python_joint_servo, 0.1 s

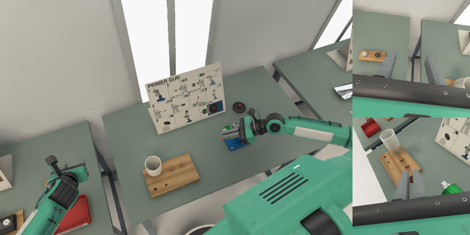R joints -27 72 4 132 92 -28 153, 434 -267 243, 49 71 -51, 77 -62 -12, 8. L joints 113 71 -124 122 47 -39 -122, 616 323 338, 74 -20 -64, -27 -96 0, 53. Torso joints 819. Base. Camera 114 189 1180, 46 -29 -84, -55 -84 -1
right.servo_j([-0.470, 1.260, 0.063, 2.308, 1.603, -0.497, 2.664])
right.gripper.move(0.008)
left.servo_j([1.971, 1.238, -2.168, 2.131, 0.825, -0.680, -2.122])
left.gripper.move(0.053)
torso.move(0.819)
base.move(0.000, 0.000, 0.000)

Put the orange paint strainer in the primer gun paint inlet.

right.servo_j([-0.690, 1.123, 0.395, 2.275, 1.772, -0.623, 2.512])
right.gripper.move(0.005)
left.servo_j([1.974, 1.239, -2.167, 2.134, 0.828, -0.684, -2.123])
torso.move(0.817)
